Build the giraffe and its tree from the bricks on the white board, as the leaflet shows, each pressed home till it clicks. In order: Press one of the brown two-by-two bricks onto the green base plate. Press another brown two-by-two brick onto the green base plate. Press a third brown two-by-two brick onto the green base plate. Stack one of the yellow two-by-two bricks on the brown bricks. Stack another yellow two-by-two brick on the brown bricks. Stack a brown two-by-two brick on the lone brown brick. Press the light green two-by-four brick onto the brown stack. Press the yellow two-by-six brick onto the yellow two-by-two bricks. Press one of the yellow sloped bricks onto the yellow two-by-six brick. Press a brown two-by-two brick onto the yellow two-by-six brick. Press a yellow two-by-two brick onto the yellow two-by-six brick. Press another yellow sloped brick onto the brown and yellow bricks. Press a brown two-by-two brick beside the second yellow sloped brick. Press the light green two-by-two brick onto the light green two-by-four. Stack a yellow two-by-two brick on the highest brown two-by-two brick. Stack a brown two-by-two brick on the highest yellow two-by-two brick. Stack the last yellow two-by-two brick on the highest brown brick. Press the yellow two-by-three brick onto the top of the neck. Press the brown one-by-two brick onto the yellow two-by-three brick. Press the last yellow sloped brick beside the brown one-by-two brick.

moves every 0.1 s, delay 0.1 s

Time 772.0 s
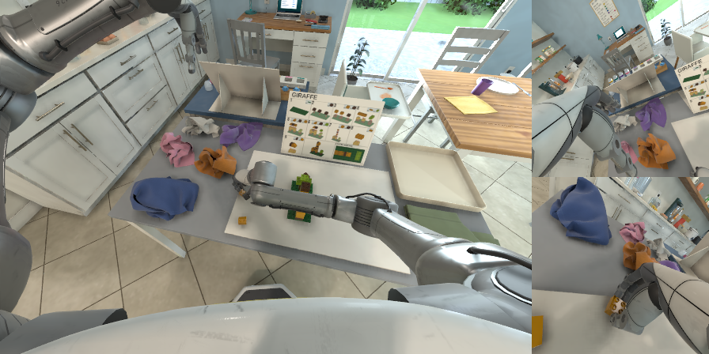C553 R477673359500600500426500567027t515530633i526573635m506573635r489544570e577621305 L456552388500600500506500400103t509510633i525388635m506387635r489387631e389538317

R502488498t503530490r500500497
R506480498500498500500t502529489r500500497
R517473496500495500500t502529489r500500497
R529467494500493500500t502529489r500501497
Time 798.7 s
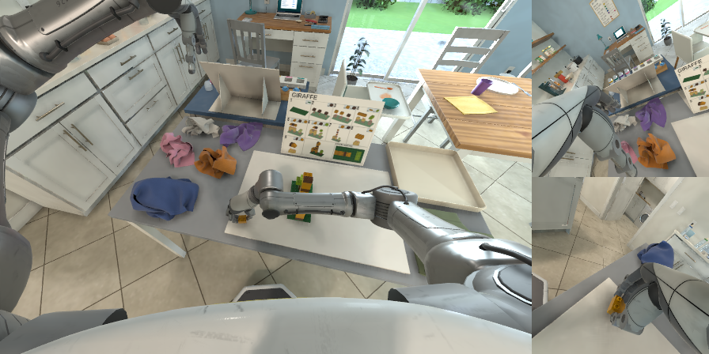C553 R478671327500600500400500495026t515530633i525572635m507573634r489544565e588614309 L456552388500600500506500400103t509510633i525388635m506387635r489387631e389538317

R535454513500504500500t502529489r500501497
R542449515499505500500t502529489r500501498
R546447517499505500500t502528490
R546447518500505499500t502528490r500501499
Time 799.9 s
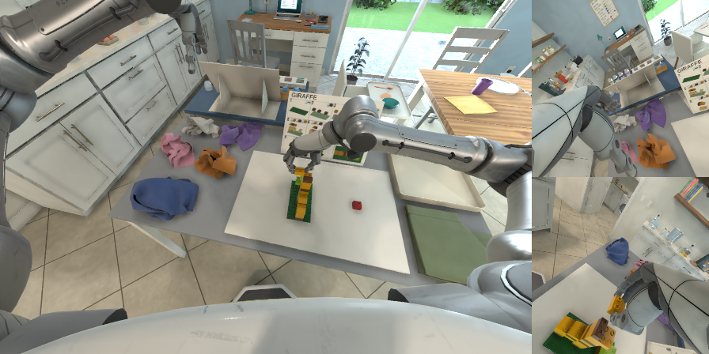C553 R531619348500600500401500516026t515531633i525572635m507573634r489546560e633570303 L456552388500600500506500400103t509510633i525388635m506387635r489387631e389538318

R516519506t501528489
R506517502t501528490
R500510499t501528490
R498504499500500500500t501528490
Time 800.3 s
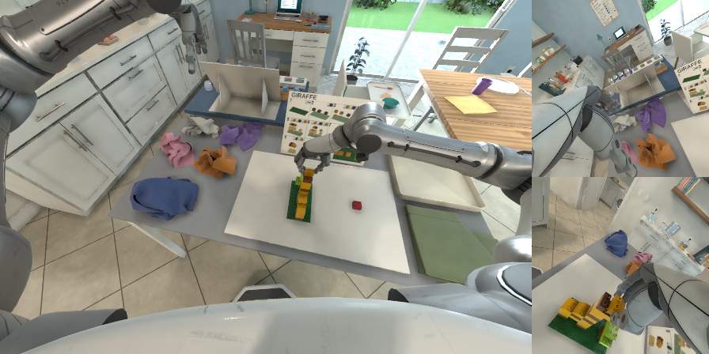C553 R539627351500600500402500519026t515531633i525572635m507573634r489546560e635571298 L456552388500600500506500400103t509510633i525388635m506387635r489387631e389538317

R498501499t501528490
Rt501528490
Rt501528490
Rt501528490
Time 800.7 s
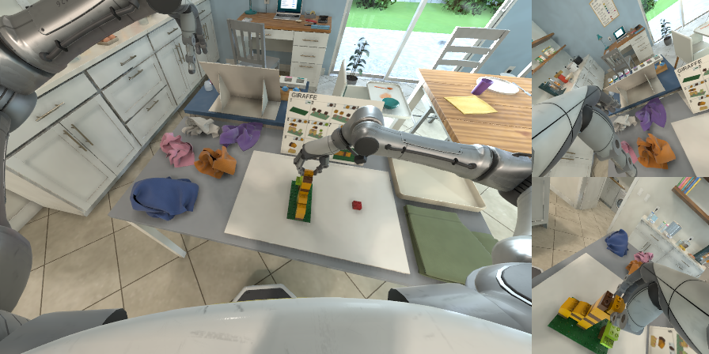C553 R539628351500600500402500519026t515531633i525572635m507573634r489546560e635572298 L456552388500600500506500400103t509510633i525388635m506387635r489387631e389538317

Rt501528490
Rt500528490
Rt500528490
Rt500528490
R499499499t500528490
R498499498t500528490
Rt500528490
Rt500528490
R500499499t500528490
Rt500528490
R500499498t500528490
R500498497t500528490
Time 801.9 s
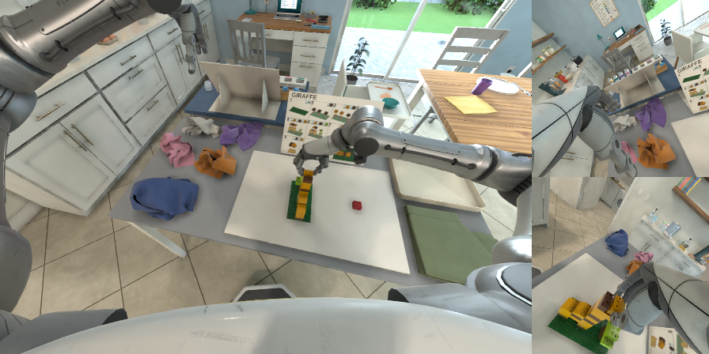C553 R539628351500600500402500519026t515531633i525572635m507573634r489546560e635572298 L456552388500600500506500400103t509510633i525388635m506387635r489387631e389538317

R500498496t500528490
Rt499528490
R499500497t499528490
Rt499528490
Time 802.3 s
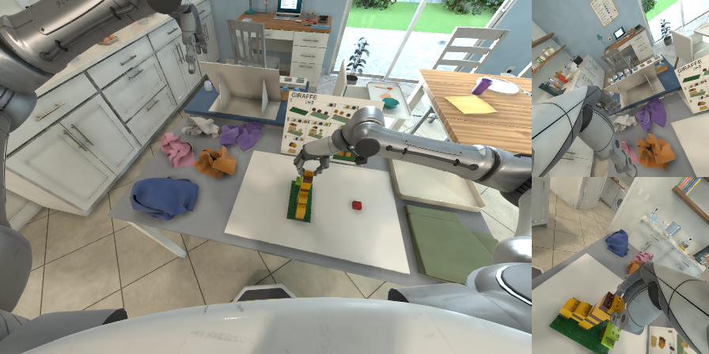C553 R539628351500600500402500519026t515531633i525572635m507573634r489546560e636572298 L456552388500600500506500400103t509510633i525388635m506387635r489387631e389538317

R499501498500499500500t499528489i499485495m500487495
R498502499t499528489
R498504499t499528489
R500505498t499528490
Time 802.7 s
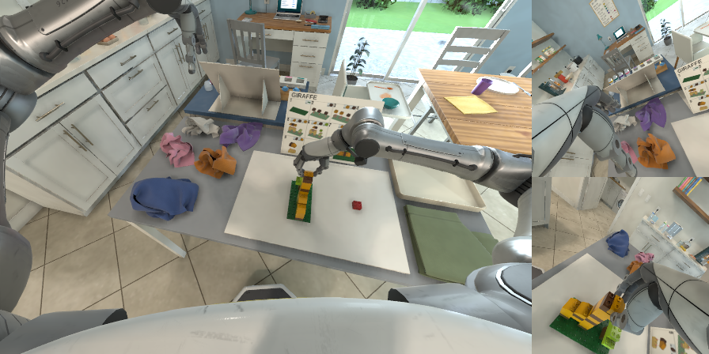C553 R539629350500600500402500519026t515530633i526572635m507573634r489546560e635573298 L456552388500600500506500400103t509510633i525388635m506387635r489387631e389538317

R501507498t499528490
R501509498t499528490
R501508498t499528490
Rt499528490m499487496
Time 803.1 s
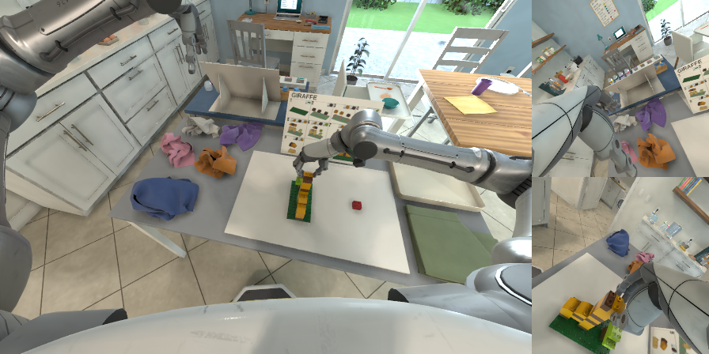C553 R539630351500600500402500519025t515530633i526572635m507572634r489546560e635574298 L456552388500600500506500400103t509510633i525388635m506387635r489387631e389538318

Rt499528490
Rt499528490
Rt499528490
R501506498t499515496i499493498m499493498
R501504498t500499500i500499500m500499500
R500502498i500501500m500501500
R500500499
R500497499t500501500i500501500m500501500
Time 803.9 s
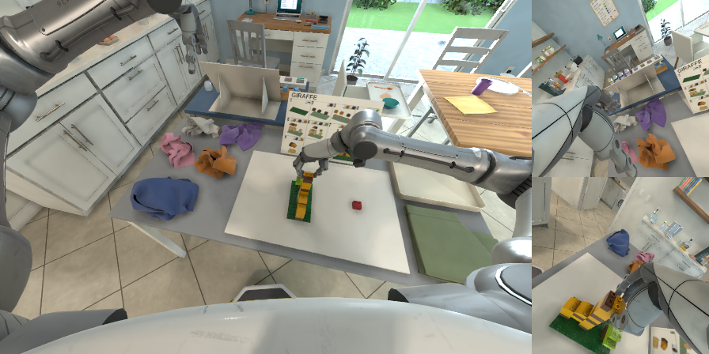C553 R539630350500600500402500519029t515528633i526573635m507573634r489546560e635574298 L456552388500600500506500400103t509510633i525388635m506387635r489387631e389538318

R500496499t500500499i500501500m500501500
R499490499t499496500i500505500m500505500r500500501
R500481500t498491500i499509500m500509500r500498505
R504476505i499507501m500507501r500499506
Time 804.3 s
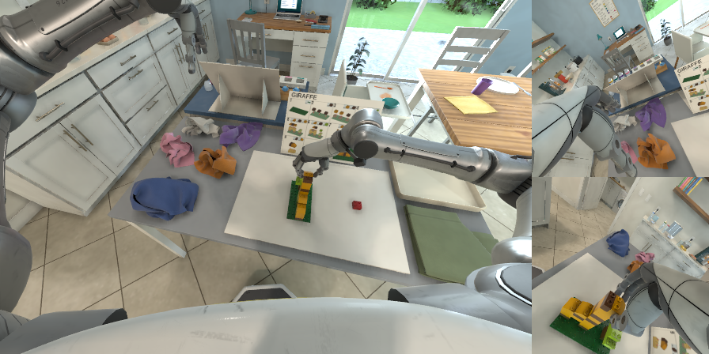C553 R539629350500600500402500519032t515527633i527575635m507576635r489546560e635573298 L456552388500600500506500400103t509510633i525388635m506387635r489387631e389538317

R509478513t499495501m500503501r500499506
R517484525r500499506
R526493536i500499500r500499505
R529501541
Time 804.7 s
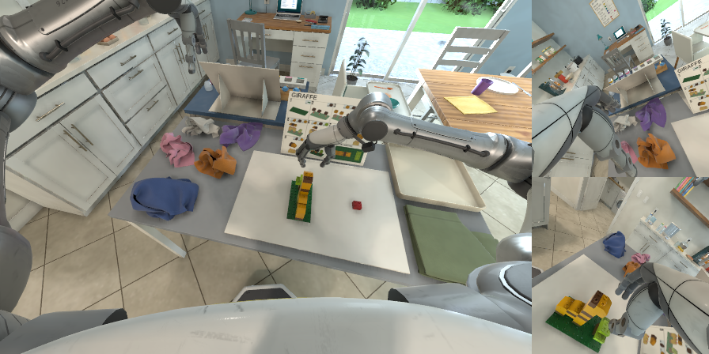C553 R543620357500600500402500519047t513519634i526582636m507582635r489544568e636567299 L456552388500600500506500400103t509510633i525388635m506387635r489387631e389538318

R527509539
R521512530
R513512518
R506508507
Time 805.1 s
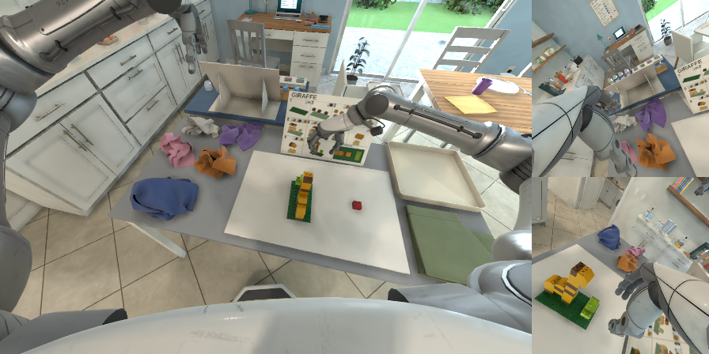C553 R554623373500600499402500518046t513519634i526582636m507582635r489544571e633567302 L456552388500600500506500400103t509510633i525388635m506387635r489387631e389538317

R502503501
R500500499
hold
hold
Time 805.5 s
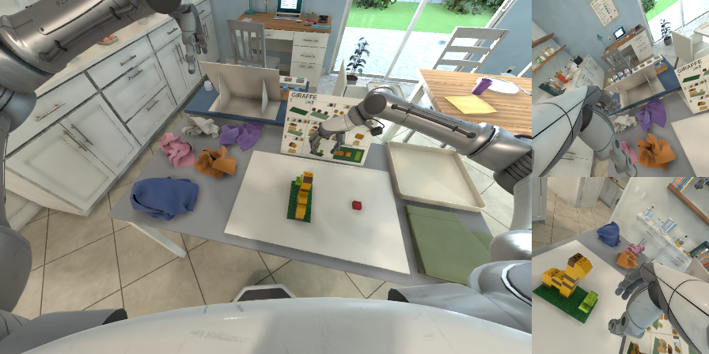C553 R556626375500600500402500519046t513519634i526582636m507582635r489544571e633569303 L456552388500600500506500400103t509510633i525388635m506387635r489387631e389538317

hold
hold
hold
hold
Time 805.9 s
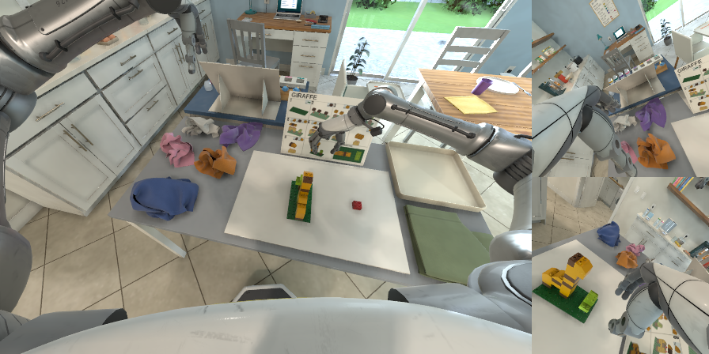C553 R556626375500600500402500519046t513519634i526582636m507582635r489544571e633569303 L456552388500600500506500400103t509510633i525388635m506387635r489387631e389538317

hold
hold
hold
hold
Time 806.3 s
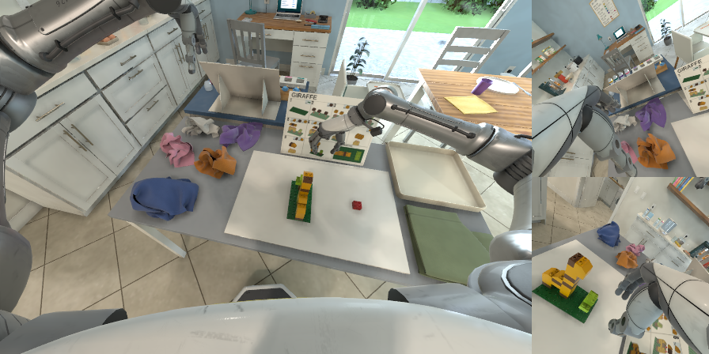C553 R556626375500600500402500519046t513519634i526582636m507582635r489544571e633569303 L456552388500600500506500400103t509510633i525388635m506387635r489387631e389538317

done
